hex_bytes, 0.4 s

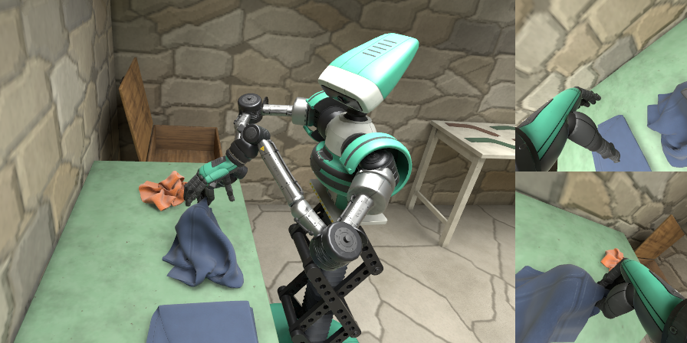R -116 787 1183, -6 100 4, -86 -7 51, 0, tips 15 32 123, 22 49 125, 4 44 124, -12 47 122, -28 85 110. L -67 567 889, 0 100 0, 98 0 18, 96, tips 15 12 123, 21 -106 124, 4 -106 125, -13 -107 122, -28 -104 102. Base. Camera 1750, 5 47 88, 99 -11 0

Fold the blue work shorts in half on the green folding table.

7FB81964680C7FF800FFF8008008008008008008008008008008008008008008008057FE64A800800800000800800800800800800800800800800800800800800800800800800
